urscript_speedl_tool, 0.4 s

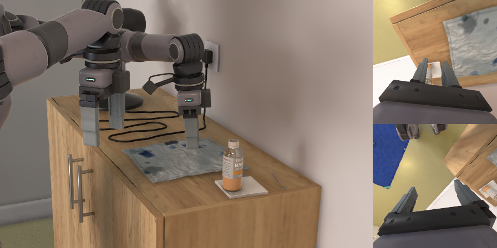R -145 367 1086, 0 100 0, 32 0 95, 94. L 22 466 1323, 8 100 0, 4 0 100, 36. Camera 584, 1 31 95, 100 -2 0

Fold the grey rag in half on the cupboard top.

speedl(in_tool([0.000, 0.000, 0.000, 0.00, 0.00, 0.00]), a=5) # right
rq_move(0) # right
speedl(in_tool([0.150, 0.058, -0.004, -0.04, 0.10, -0.71]), a=5) # left
rq_move(178) # left
